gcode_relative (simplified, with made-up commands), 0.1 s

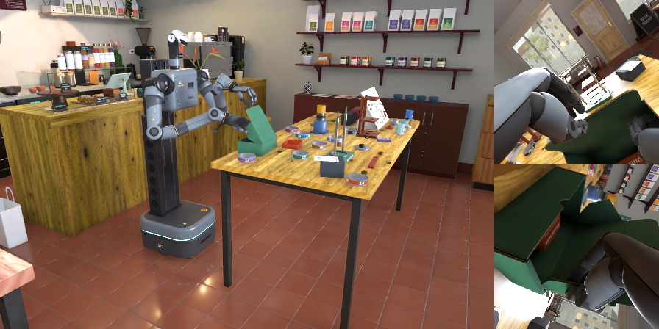R 614 -91 132, 90 -14 -42, 16 99 0, 0, tips 16 30 122, 23 44 122, 6 46 122, -13 56 120. L 577 -1 273, 48 2 -88, -88 -3 -48, 10, tips 17 -33 123, 25 -60 125, 6 -61 124, -14 -60 121. Base. Camera 1518 -1899 615, -43 85 -32, 89 45 0

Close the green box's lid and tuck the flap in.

T1 M100 (ring) 0.2 -1.8 0.0
T2 G91 G1 X0.4 Y-0.3 Z-1.8 A0.0 B0.0 C0.0 S1.7
T2 M100 (index) -0.1 1.1 -0.4
T2 M100 (middle) 0.0 1.3 0.0
T2 M100 (ring) 0.1 1.2 0.1
